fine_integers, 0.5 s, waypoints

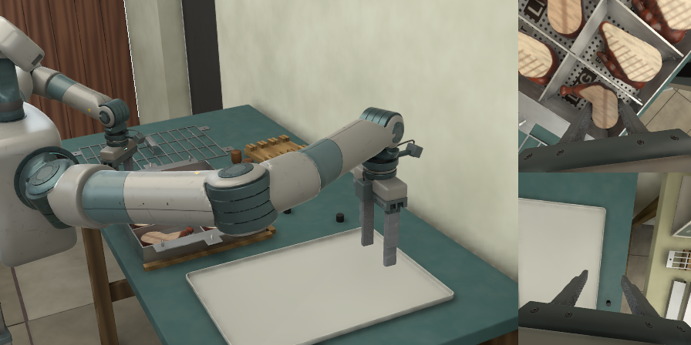R 591 -570 198, 0 0 -100, -20 -98 0, 78. L 407 352 26, 0 0 -100, -81 -59 0, 59. Base. Camera -249 -1512 929, 47 78 -40, 84 -54 -5
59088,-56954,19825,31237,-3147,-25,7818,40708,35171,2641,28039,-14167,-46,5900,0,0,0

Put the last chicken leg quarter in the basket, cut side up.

59089,-56956,19822,31231,-3148,-31,7818,40710,35138,2570,28041,-14170,-24,7100,9,17,1
